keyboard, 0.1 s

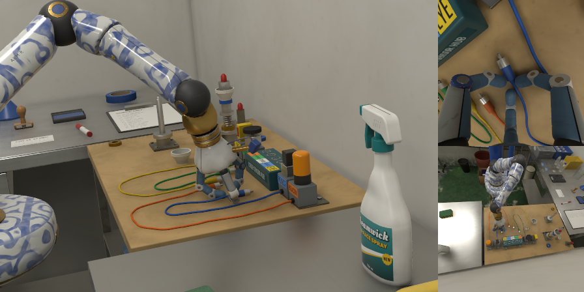R -25 532 1446, 22 94 24, -65 33 -69, 16, tips 0 -16 132, 14 8 132, -14 8 132. Base. Camera 535, -3 28 96, 100 9 0

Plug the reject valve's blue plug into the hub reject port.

> x16 thumb 0 6 -5 index -8 -4 -7 middle 8 -5 -7
